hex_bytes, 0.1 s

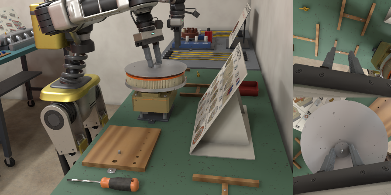R 20 322 1208, 20 96 -18, -68 1 -73, 37. L 131 316 1500, 0 100 0, -22 0 -97, 34. Base. Camera 529, -1 36 93, 100 4 0

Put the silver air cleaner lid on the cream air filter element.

7F27FE803800800800CCC800800800800800800B00800800800
